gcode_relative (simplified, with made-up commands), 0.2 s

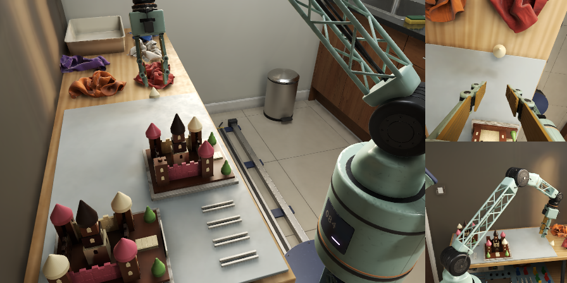R 539 -671 911, -1 29 -96, -100 0 1, 58. Base. Camera 646 480 1454, -23 -77 -60, -96 28 0

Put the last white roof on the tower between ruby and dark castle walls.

G91 G1 X1.6 Y-49.2 Z-14.1 A1.9 B0.1 C-0.1 S57.9
